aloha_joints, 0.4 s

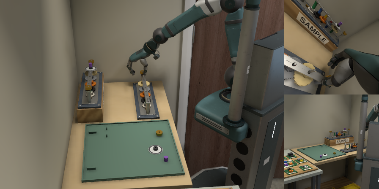R joints -27 5 123 14 -15, 489 226 891, 10 -13 -99, 77 63 0, 42, tips 16 12 125, 24 69 125, 7 69 125. Torso joints 470. Base. Camera -689 1231 1641, 65 -57 -49, -66 -75 0
[-0.473, 0.091, 2.146, 0.243, -0.270, 0.44, 0.016, 0.012, 0.125, 0.024, 0.069, 0.125, 0.007, 0.069, 0.125, 0.470, 0.000, 0.000, 0.000]

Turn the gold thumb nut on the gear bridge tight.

[-0.440, 0.134, 2.091, 0.257, -0.265, 0.27, 0.018, 0.029, 0.124, 0.024, 0.069, 0.125, 0.007, 0.069, 0.125, 0.470, 0.000, 0.000, 0.001]
